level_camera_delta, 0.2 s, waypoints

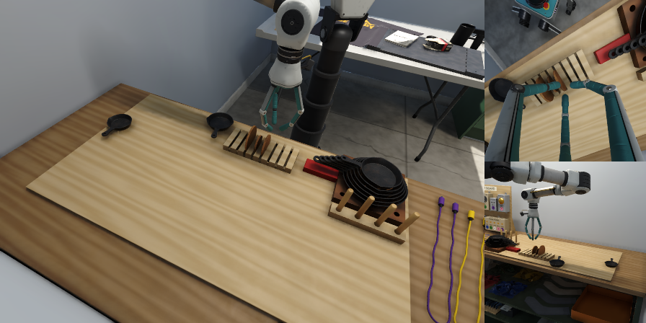R 125 459 575, 0 100 0, 10 0 -99, 24, tips 0 -19 198, 16 9 198, -16 9 198. Base. Camera 596, 4 73 68, 100 -6 0

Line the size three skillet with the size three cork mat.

R431505531499501500508t500497501i503502501m496502501
